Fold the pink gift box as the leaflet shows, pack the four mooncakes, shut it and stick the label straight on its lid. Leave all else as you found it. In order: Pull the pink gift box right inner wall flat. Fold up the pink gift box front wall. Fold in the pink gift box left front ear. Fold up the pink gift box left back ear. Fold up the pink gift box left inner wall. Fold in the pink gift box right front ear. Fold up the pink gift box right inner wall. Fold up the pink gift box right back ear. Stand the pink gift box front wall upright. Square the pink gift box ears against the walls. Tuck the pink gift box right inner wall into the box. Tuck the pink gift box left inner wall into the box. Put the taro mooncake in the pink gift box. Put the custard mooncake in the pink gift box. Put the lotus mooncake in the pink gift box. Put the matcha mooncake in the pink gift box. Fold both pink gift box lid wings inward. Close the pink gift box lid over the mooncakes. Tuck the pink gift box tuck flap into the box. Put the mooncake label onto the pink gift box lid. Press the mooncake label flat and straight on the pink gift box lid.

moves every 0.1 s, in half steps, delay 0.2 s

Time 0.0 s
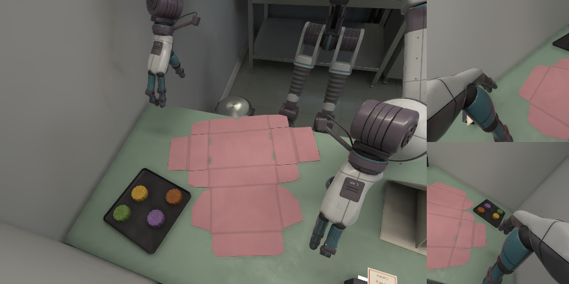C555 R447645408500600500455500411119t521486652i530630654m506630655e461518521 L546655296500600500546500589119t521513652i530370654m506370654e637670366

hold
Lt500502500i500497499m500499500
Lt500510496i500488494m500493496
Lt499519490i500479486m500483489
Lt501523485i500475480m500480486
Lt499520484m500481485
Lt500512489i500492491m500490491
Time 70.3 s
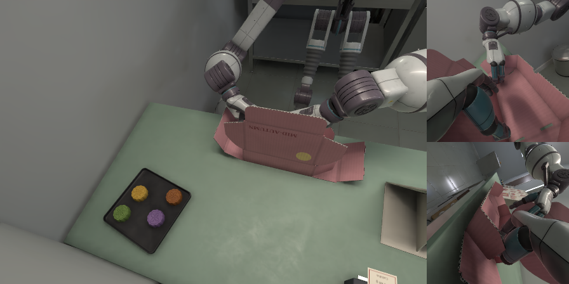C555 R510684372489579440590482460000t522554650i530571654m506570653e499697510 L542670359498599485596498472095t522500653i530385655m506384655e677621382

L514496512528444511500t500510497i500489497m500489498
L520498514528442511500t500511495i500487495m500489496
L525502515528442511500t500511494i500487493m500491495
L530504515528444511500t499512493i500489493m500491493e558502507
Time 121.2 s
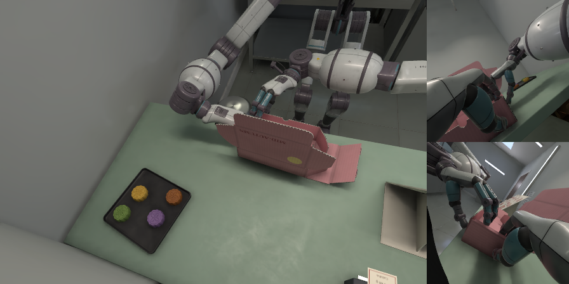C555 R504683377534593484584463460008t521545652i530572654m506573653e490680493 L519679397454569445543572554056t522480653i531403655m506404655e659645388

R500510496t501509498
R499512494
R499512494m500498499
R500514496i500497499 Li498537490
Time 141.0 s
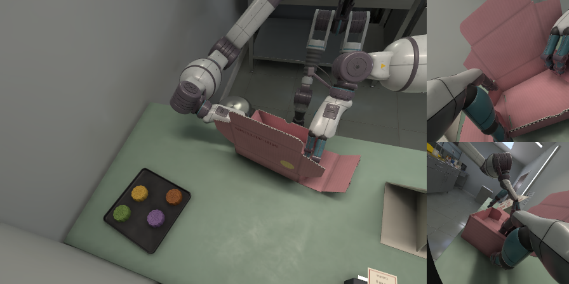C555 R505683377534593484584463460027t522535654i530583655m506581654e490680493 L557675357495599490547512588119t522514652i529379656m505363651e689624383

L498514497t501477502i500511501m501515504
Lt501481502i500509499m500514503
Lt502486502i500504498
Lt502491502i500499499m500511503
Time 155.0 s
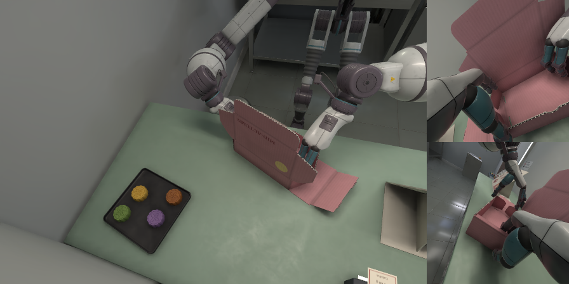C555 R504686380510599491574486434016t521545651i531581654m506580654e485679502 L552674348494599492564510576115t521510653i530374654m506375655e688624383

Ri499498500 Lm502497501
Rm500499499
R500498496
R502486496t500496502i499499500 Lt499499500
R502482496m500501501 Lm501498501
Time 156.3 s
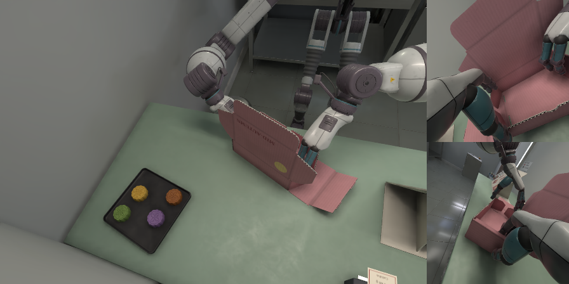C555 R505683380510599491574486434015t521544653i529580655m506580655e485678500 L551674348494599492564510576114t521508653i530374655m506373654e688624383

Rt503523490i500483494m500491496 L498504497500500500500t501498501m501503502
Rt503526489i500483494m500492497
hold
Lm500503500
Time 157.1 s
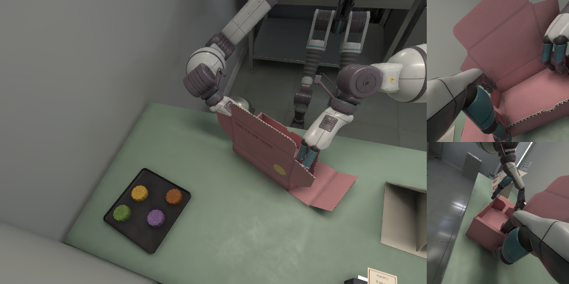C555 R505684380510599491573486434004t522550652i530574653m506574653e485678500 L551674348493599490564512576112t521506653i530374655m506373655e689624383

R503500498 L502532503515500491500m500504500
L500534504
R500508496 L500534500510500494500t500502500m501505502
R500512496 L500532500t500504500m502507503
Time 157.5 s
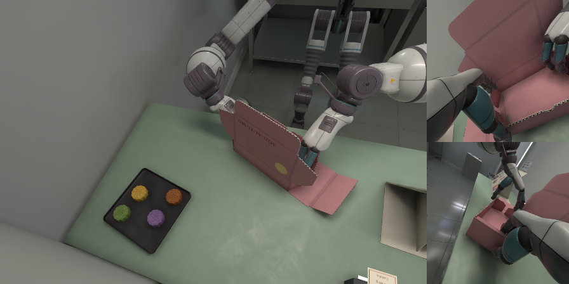C555 R505683380510599491573486434004t522550652i530574653m506574653e485678500 L551674348495600493565508576111t522505654i530374655m505373653e688624383

R500516496
R500520496 Lm502507503
R500520496 L502526499m502507503
R500520496 L501508497t499500500
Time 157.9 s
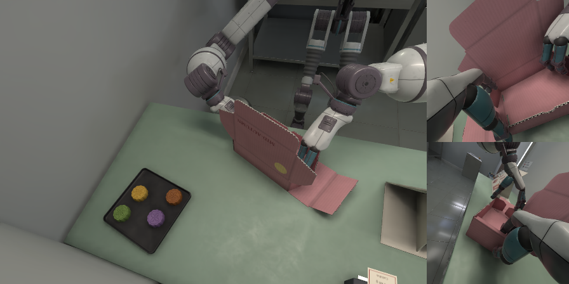C555 R505684380510599491573486433004t522550652i530574653m506574653e485679501 L551674349495600493564509576115t522509653i530374655m505373653e688624383

R500524496 L502486499t499499500i500503500m500508502e489478497
L507464503t500496500i500506500m499510501e501466497
R501522495 L508450516504506500500t500492500i500509500m499509499
R501522495 L499460545492520514500t500491500i500510500m500509499
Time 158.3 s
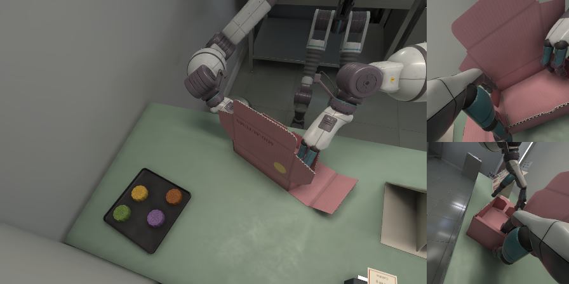C555 R505686380511599490573486434003t522551651i530574653m506574652e485679502 L551673349496600495565506576112t521509653i530376655m507377655e687623382

L487474568482532525500t500490500i500510500m500509500
L482484576476538530500t500490500i500510500m500510500e563532511
L475488575477538532500t500490500i500510500m500510500
L468496575477532532500t500491500i500510500m500511500
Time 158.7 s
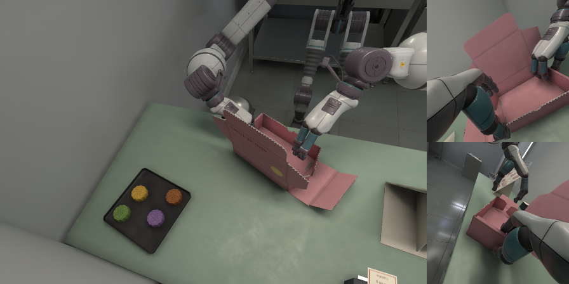C555 R505686380511599490573485434003t522551651i530575653m506574653e485679501 L551664358487599490573516567089t521498654i530388655m506389654e694622383

L459508576481522530500t500491500i500505500m500505500
L447520576482510529500t500491500i500505500m500505500
L438530576486500527500t500501500i500502500m500501500e462608518
L432534580486496527500t501490499i500511499m500507499e444618524
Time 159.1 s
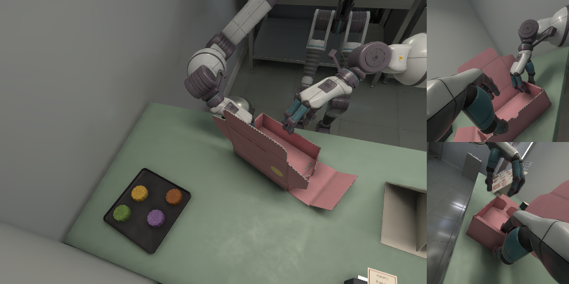C555 R505686380511599490573486434003t522551651i530575653m506574653e486679501 L544662373463591480579542545065t521486654i530400655m506401655e701632385

L431536576486496527500t500500499i500502500m500502500e440620531
L440548559488496523500t500498500i500502500m500501500e446614539
L454550537491496517500i500497500m500498500
L475534517m500499500
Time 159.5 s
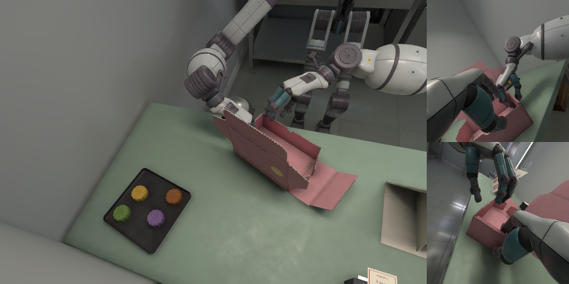C555 R505686380511599490573486434003t522551651i530575653m506574653e485680501 L531667389448580471569560540051t522478653i530408654m506406654e691655390

L491514505498500504500
hold
hold
hold
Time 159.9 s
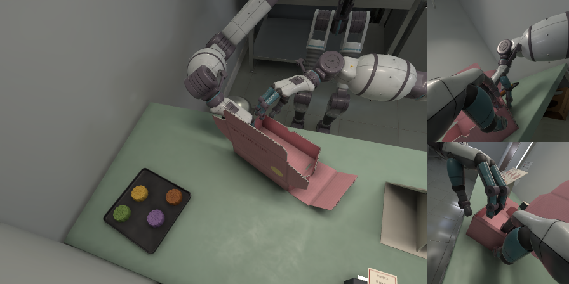C555 R505686380511599490573486434003t522551651i530575653m506574653e486679501 L525673394442575467564567539055t522480654i530405654m506404654e686666395

L498504497
L497506495
L496506493
hold
hold
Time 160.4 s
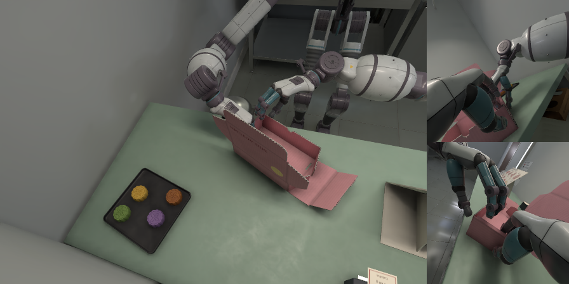C555 R505686380511599490573486434003t522551651i530575653m506574653e486679501 L525673394442574467563567539055t522480654i530405654m506404654e686667395

L501496497
R501516495 L505464501
R501512495 L513432502503496498500t500498499i500501500m500501500e498456478
R501506495 L531434482516482492500t500494499i500504500m500505500e497448476
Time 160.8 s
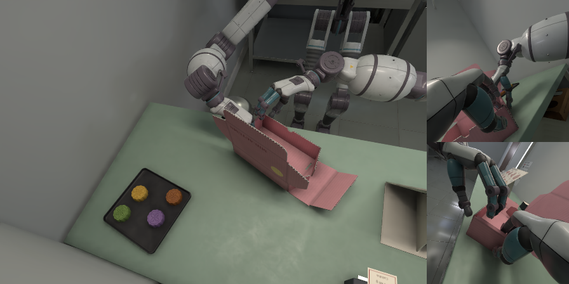C555 R505686380511599490573486434003t522551651i530575653m506574653e486679501 L525672394442574467563567539055t522480654i530405654m506404654e686667395

R501502497 L551460456531464486500t500495500e495456480
L561476442539454484500t500496500i500504500m500505500e492462484
R499502498500496500500 L564476439539452484500t500497500i500504500m500503500e488462484
R495502491498482501500 L564478436539456484500t500495500e495464487
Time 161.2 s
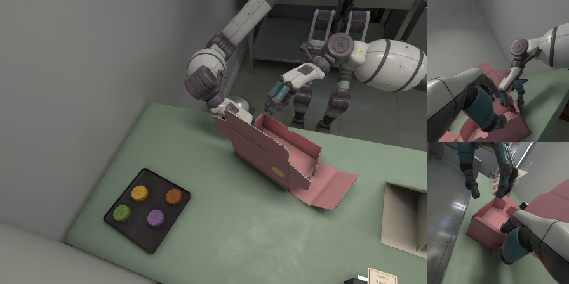C555 R505685379511599491574486434004t522551651i530575654m506575653e486679501 L533661389452582469559556558046t522475653i530408654m506409654e686658391

R492502484500468500500 L567484432537462485500t499501500i500500501e506472490
R493502476500460500500 L572494429533476492500t500499500i500501500e538484498
R497502476500458500500 L574504428526488501500t500491498i500507498m500504499e569496506
R499502475501460502500 L579506425525494506500t500499500i500501500m500501500e586500511
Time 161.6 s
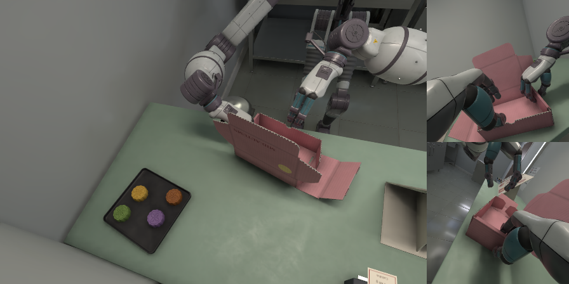C555 R504686377512599492583486446004t522551651i530575654m506575653e486677496 L547658377467593482543531585041t522472653i530411655m506411654e686652389

R505502476503462501500 L580508427526496508500t500502501e586502516
R502502485503474501500 L578518428526496508500m500498501e587504520
L571530432527496510500e577510524
L561550443532494514500t500501500e567524530
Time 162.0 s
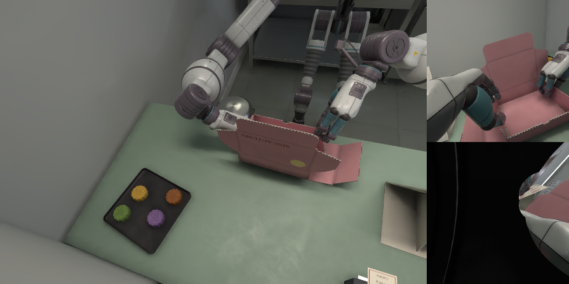C555 R504686373514599496595486471004t522551651i530575654m506575653e489671483 L563659362464593498538516591038t522471653i530412655m506413654e702651391

L548560455535494519500e553532531
L527544475524496513500
R500502500500500500500 L510518489
hold
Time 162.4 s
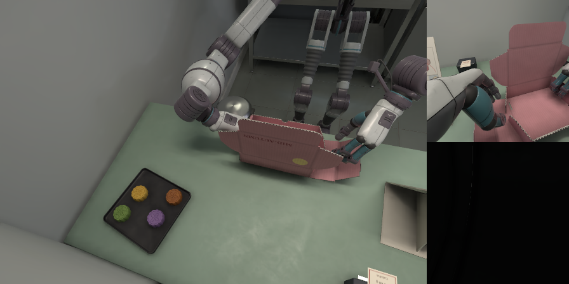C555 R504686373513599496595486472003t522551651i530575654m506575653e490670480 L574669352455587518534499594040t522472653i530412655m506412655e715655396

hold
hold
hold
L501500502
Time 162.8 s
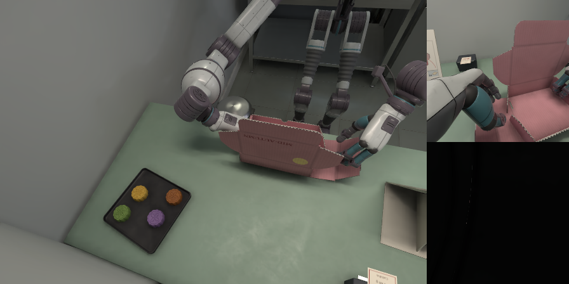C555 R504686373513599496595486472004t522551651i530575654m506575653e490670481 L575670351454587519534498594040t522472653i530412655m506412655e717656397

hold
L501500502
hold
hold
L495530508492494502500
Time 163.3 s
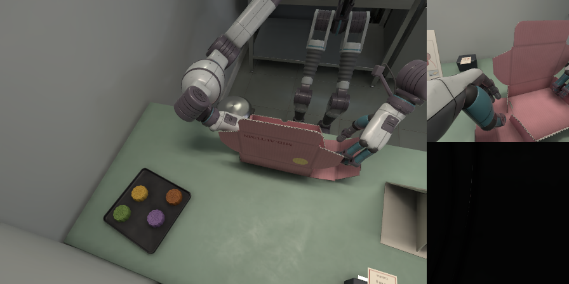C555 R504686373513599496595486472004t522551651i530575654m506575653e490670481 L575669352454587519534498594040t522472653i530412655m506412655e717656397

L489558516485490506500
L471558522487492505500
L452532522490496503500
R499502498 L433516521e445520491
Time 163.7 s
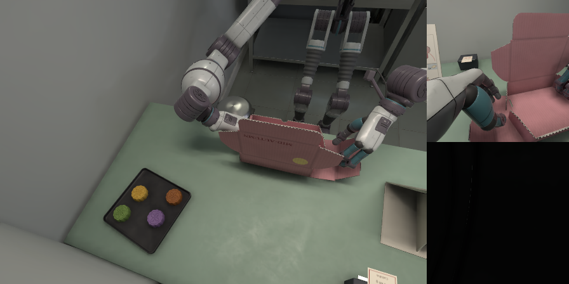C555 R504686373513599496595486472004t522551651i530575654m506575653e490670481 L573677354451586511530504595040t522472653i530412655m506412655e718661399

L429510521t500501500i500499500m500499500e438512486
L440502517t500505500i500495500m500495500
L457500514t500509500i500490500m500492500
L465500512t500513500i500486500m500490500
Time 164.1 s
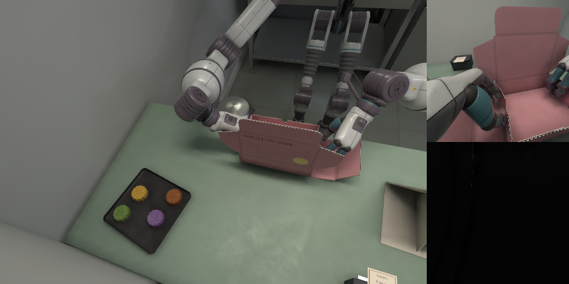C555 R504686372513599496595486472004t522551651i530575654m506575653e490670480 L560680358450586508529507595041t521473653i530411655m506411655e708666399

L467500511t500516499i500484499m500490500
L464500510t501518499i500483499m500490500
L467500508t501515499i501487499m500493500
L478500506i501492499
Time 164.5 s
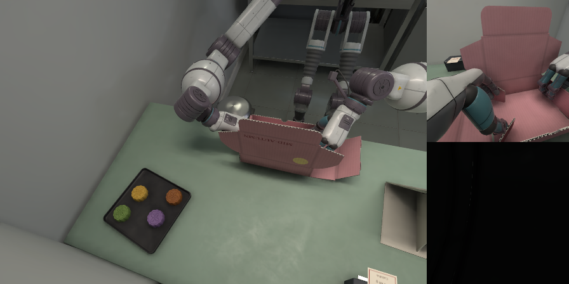C555 R504686372513599496595486472004t522551651i530575654m506575653e490670480 L554680360450586508529507595066t521486653i529397655m506400655e700668398

hold
Lt501494501i500505501m500501500
L500496500t501483501i500512501m500504499
L503476501499500491500t501474500i499517501m500506499e491472485
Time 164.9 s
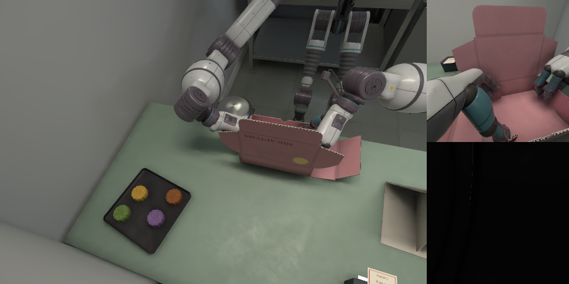C555 R504686372513599496595486472004t522551651i530575654m506575653e490670480 L549680361450586508529508595090t521499652i530385653m506394655e696669397

L505454501498502480500t501478499i499515500e478446471
L505438501495502475500t500492499i500506500m501500500e470434465
L507444503496502474500t500503500i500499500m500497500
L508464502496502474500t499514502i500490501m500491501
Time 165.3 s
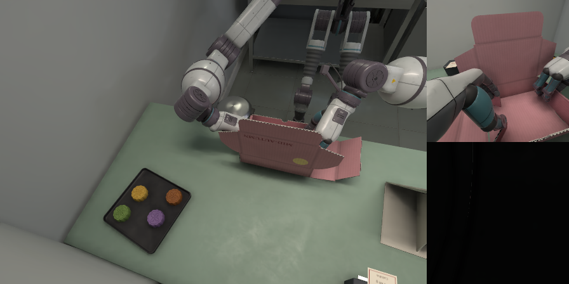C555 R504685372513599496595486472004t522551651i530575654m506575653e490670480 L550673361458590507530506595051t522473653i529404655m506400654e694663394

L511486503497500476500t499528501i500479501m500479501
L511500507497498476500t500533499i500474499m500474500
L511500510496498474500i500477497m500480499
L511498510496498474500t500515497
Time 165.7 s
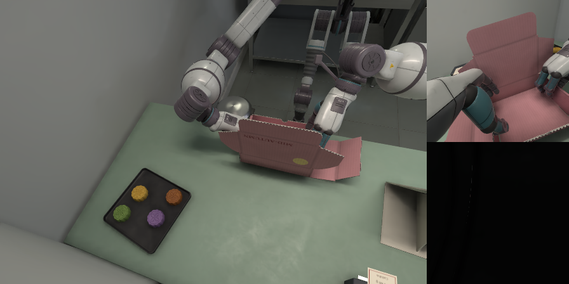C555 R504686372513599496595486472004t522551651i530575654m506575653e490670480 L553668362474596505531504595089t521495654i529387656m506383655e688653389

L510500508496498474500
Rt503521491i499484494m501494497 L510500508496500474500e472466489
L509500507496500477500e475466489
L508500505498500485500
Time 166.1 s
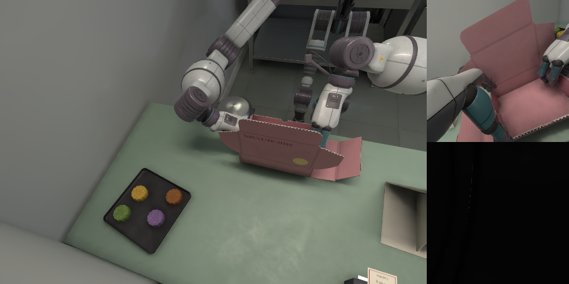C555 R504686372513599496595486472004t522551651i530575654m506575653e490670480 L556668364491600502530501595119t521515651i529369653m506368654e682648387

hold
hold
hold
L501514497494500501500
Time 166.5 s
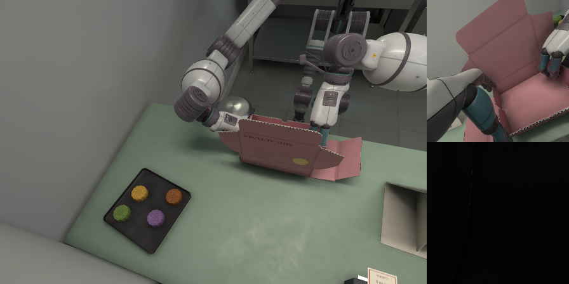C555 R504686372513599496595486472004t522551651i529575654m506575653e490670480 L558668365500600500530500595119t521516651i529369653m506368654e679643386

L501530495490500503500
L502536496492500502500
L503528498
L500522500
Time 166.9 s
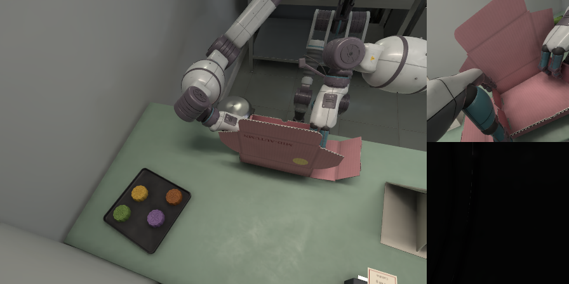C555 R504686372513599496595486472004t522551651i529575654m506575653e490670480 L558671364499600496530504595119t521516651i529369653m506368654e680645386

L500528500i500501501m500502501
L499532498t500495502i500502501m500501501
L501534497t500492502i500504501m500503501
Lt500491502i500504501m500504501
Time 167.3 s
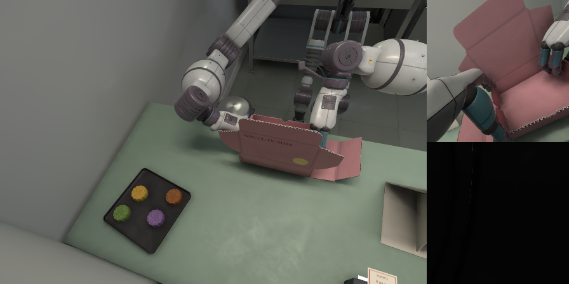C555 R504685373513599496595486472004t522551651i529575654m506575653e490670480 L558673364498600493530508595119t521516651i530369653m506367653e681647387

Lt500491503i500504501m500505502
Lt500488503i500507502m500510503
Lt500488503
Lt501489503i500505501m501510503
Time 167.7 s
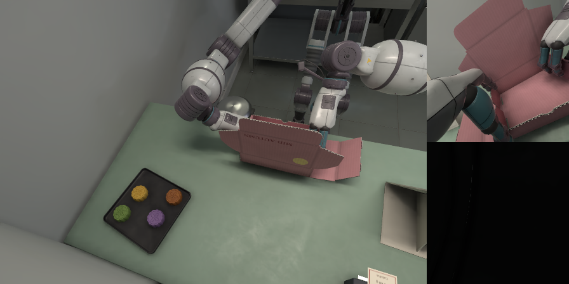C555 R504685373513599496595486472004t522551651i529575654m506575653e490670480 L558674364497599490530510595119t521511653i529375655m505366652e682648387

Lt500490502i500503501m501508503
L500526493t500488502i500504501m501507502
Lt500487502i500505500
Lt500489502i500502500
